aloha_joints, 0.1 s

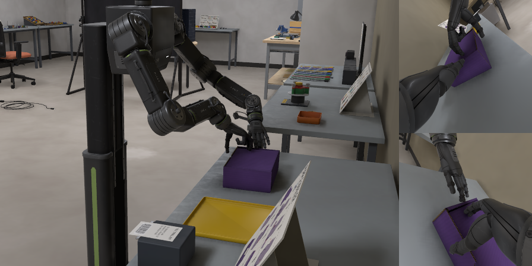R joints 30 18 -79 102 -4 -66 61, 409 59 902, 10 4 -99, 91 40 11, 72, tips 12 -2 104, 20 81 105, 6 83 105, -8 33 55, -18 33 50. L joints 24 46 -51 81 -80 43 106, 455 193 867, 6 -16 -99, -30 94 -17, 17, tips 47 -87 63, 22 -121 81, 5 -113 99, -14 -122 82, -33 -103 72. Torso joints 888. Base. Camera 673 -1698 1458, -22 94 -27, 97 24 2
[0.416, 0.808, -0.898, 1.422, -1.403, 0.751, 1.849, 0.21, 0.047, -0.087, 0.063, 0.022, -0.121, 0.081, 0.005, -0.113, 0.099, -0.014, -0.122, 0.082, -0.033, -0.103, 0.072, 0.530, 0.318, -1.373, 1.775, -0.068, -1.160, 1.070, 0.89, 0.012, -0.002, 0.104, 0.020, 0.081, 0.105, 0.006, 0.083, 0.105, -0.008, 0.033, 0.055, -0.018, 0.033, 0.050, 0.888, 0.000, 0.000, 0.000]

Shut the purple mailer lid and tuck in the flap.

[0.419, 0.808, -0.903, 1.422, -1.410, 0.753, 1.857, 0.30, 0.046, -0.087, 0.063, 0.022, -0.120, 0.082, 0.003, -0.128, 0.086, -0.015, -0.122, 0.082, -0.034, -0.104, 0.071, 0.528, 0.315, -1.375, 1.770, -0.065, -1.158, 1.070, 0.89, 0.012, -0.002, 0.104, 0.020, 0.082, 0.106, 0.006, 0.084, 0.106, -0.008, 0.033, 0.055, -0.018, 0.033, 0.050, 0.888, 0.000, 0.000, 0.000]
